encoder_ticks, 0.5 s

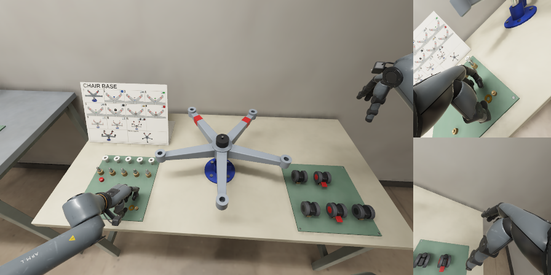R joints -2 70 22 108 50 -87 39, 499 -578 371, 0 -1 -100, 82 -57 0, 96, tips 17 -13 122, 29 106 123, 6 107 125, -18 107 121. L joints 11 63 -55 110 19 -34 45, 484 222 25, 0 -1 -100, -91 41 -1, 18, tips 17 -23 108, 26 -70 109, 6 -44 75, -13 -40 67. Torso joints 681. Base. Head -10 46. Camera 129 -14 711, 69 -12 -72, -18 -98 0
2026,2839,2301,3274,2617,1063,2492,96,17,-13,122,29,106,123,6,107,125,-18,107,121,2177,2770,1424,3305,2263,1667,2555,18,17,-23,108,26,-70,109,6,-44,75,-13,-40,67,681,0,0,2048,1933,2570

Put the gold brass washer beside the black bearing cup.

2026,2839,2302,3274,2617,1063,2492,96,17,-13,122,29,106,124,6,107,125,-18,107,121,2173,2735,1414,3252,2247,1695,2540,18,18,-22,108,26,-70,109,6,-44,75,-13,-40,67,681,0,0,2048,1931,2570
